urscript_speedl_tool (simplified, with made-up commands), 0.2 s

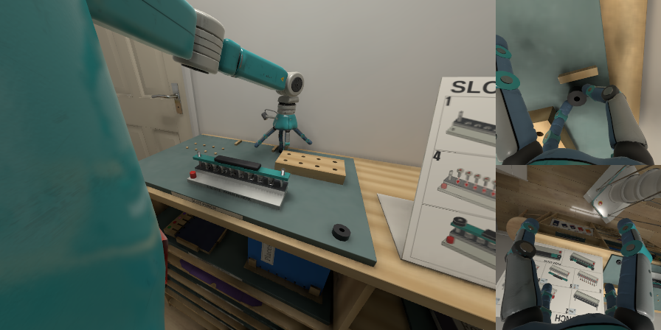R 348 -52 -52, 0 100 0, -57 0 82, 126, tips 0 -73 123, 72 0 123, 0 72 123, -72 0 123. L 129 233 573, 0 100 0, -8 0 100, 24, tips 0 16 124, 98 0 106, 0 -21 125, -102 0 103. Base. Head 55 28. Camera 265, 0 47 88, 100 0 0

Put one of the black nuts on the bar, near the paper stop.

right: speedl(in_tool([0.000, 0.000, 0.000, 0.00, 0.00, 0.00]), a=5)
right: rq_move(0)
right: set_thumb([0.000, 0.000, 0.000])
right: set_index([0.000, 0.000, 0.000])
right: set_middle([0.000, 0.000, 0.000])
right: set_ring([0.000, 0.000, 0.000])
left: speedl(in_tool([-0.005, 0.002, -0.134, 0.00, 0.00, 0.00]), a=5)
left: rq_move(236)
left: set_thumb([0.000, 0.001, -0.008])
left: set_index([0.000, 0.000, 0.000])
left: set_middle([0.000, 0.000, 0.000])
left: set_ring([0.000, 0.000, 0.000])
set_base([0.000, 0.000, 0.00])
set_head([0.00, 0.00])
